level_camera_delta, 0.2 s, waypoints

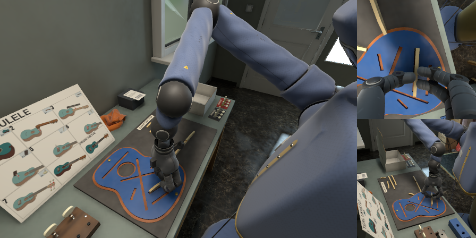R -22 582 365, 0 100 -1, 63 -1 -78, 1, tips 0 -13 159, 15 10 160, -15 10 160. Base. Camera 625, 3 62 79, 100 -6 0

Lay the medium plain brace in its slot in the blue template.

R500507500500500500499t500504498i500498499m500498499 B500500500
